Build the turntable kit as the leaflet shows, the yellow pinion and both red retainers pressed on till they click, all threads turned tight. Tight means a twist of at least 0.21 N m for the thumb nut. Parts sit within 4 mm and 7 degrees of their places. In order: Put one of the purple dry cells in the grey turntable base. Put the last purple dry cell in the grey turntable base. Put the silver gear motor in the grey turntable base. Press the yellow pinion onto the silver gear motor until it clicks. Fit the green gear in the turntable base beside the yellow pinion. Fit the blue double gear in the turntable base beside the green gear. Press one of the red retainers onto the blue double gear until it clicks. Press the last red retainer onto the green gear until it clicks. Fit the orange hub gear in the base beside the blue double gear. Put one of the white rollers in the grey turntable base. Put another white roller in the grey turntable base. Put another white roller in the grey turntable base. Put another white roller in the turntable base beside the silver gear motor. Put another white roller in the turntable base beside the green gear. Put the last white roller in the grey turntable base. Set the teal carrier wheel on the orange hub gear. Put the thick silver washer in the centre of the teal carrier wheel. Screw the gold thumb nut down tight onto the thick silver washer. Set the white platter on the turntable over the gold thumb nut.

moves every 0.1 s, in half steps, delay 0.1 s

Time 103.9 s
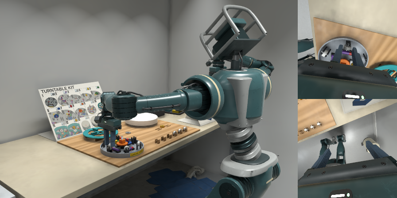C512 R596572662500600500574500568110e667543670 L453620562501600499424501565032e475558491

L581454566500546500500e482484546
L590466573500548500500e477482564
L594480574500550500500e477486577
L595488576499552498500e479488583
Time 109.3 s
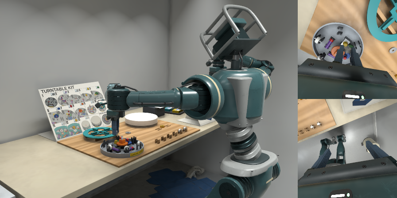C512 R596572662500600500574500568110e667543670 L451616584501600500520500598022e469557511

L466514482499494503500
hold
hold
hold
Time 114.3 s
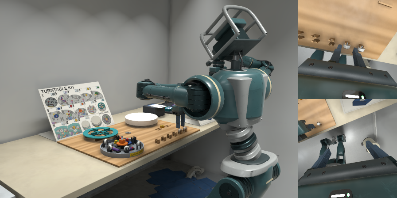C512 R596572662500600500574500568110e667543670 L542623640499600499564501577035e493560584

hold
hold
L501510497
L501522496
L499528498
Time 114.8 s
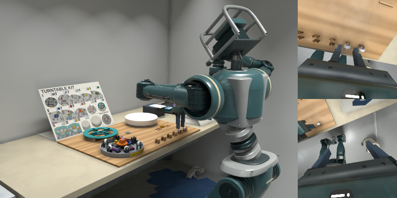C512 R596572662500600500574500568110e667543670 L542625639499600499564501577035e493562584

L498526501
L500520500
L500512500
hold
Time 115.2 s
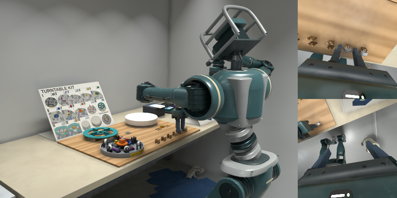C512 R596572662500600500574500568110e667543670 L541629639499600499564501577035e493564584

hold
L500500500500500500465
hold
hold
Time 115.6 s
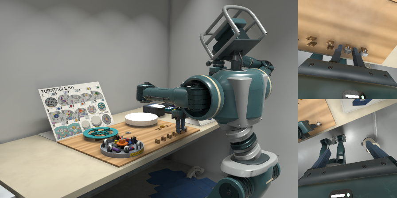C512 R596572662500600500574500568110e667543670 L541630640499600499564501577029e493564584

hold
hold
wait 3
L500476500
L495450497500494500500
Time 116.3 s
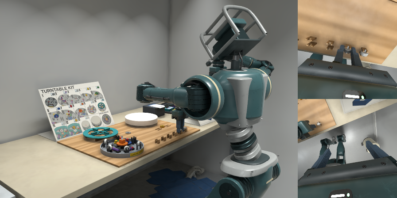C512 R596572662500600500574500568110e667543670 L541630640499600499564501577022e493564584

L470438485500468500500
L442440471500440500500
L419452459499424498500
L410466456499418498500
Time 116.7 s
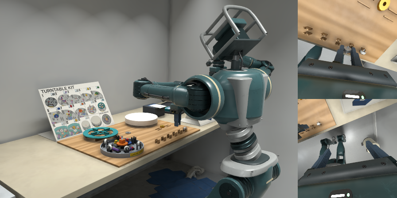C512 R596572662500600500574500568110e667543670 L535618636499600500545501589022e488558579

L406478453498416501500
L407484455498418501500
L407488455500418500500
L405492454500418500500
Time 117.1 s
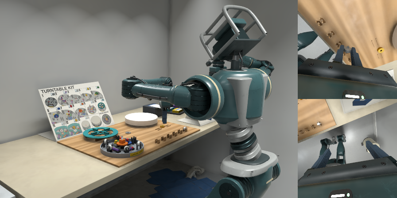C512 R596572662500600500574500568110e667543670 L513612625500600499477501597022e474555558

L405496454500418500500
L405498454498416501500e475494424
L405500454498416501500e482494428
L405504454498418501500e485496431
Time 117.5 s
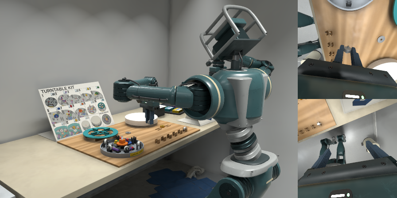C512 R596571662500600500574500568110e667543670 L495611616500600500430500572022e470554546

L405508454500418500500
L405510454501418502500
L406520453498418501500
L408522457500420500500
